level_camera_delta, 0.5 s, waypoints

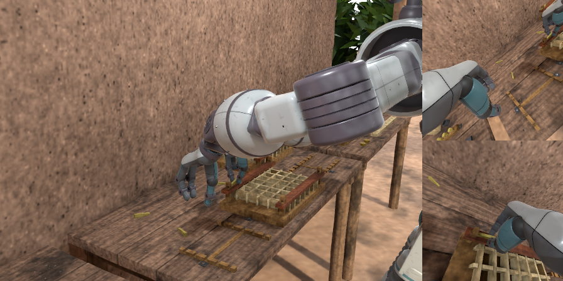R 95 651 1611, -3 100 3, -70 -4 71, 0, tips 21 43 153, 25 71 155, 9 56 79. L -33 529 1176, 0 100 0, 69 0 -72, 48, tips 22 -23 153, 30 -92 155, 6 -92 155. Base. Camera 754, 0 30 95, 100 0 0

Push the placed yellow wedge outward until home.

R500500500500500500512t501492500i499510500m499499512 L500500500500500500499t500500500i500500500m500500500 B500500500
